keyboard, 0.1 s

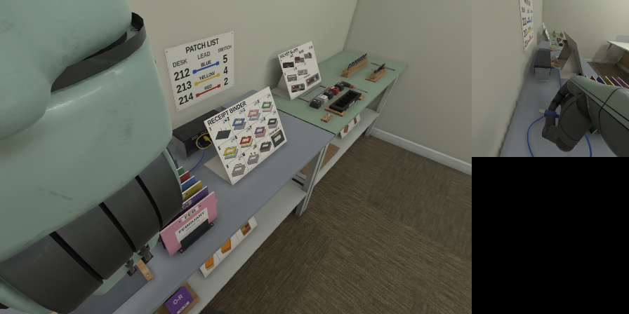R -493 567 572, -26 89 39, 88 6 46, 0, tips 22 41 128, 25 66 131, 8 54 76, -13 52 67. Base. Camera 1552, 0 67 74, 100 0 0

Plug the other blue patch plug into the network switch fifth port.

> r1 w1 x1 thumb 0 -3 1 index 0 3 2
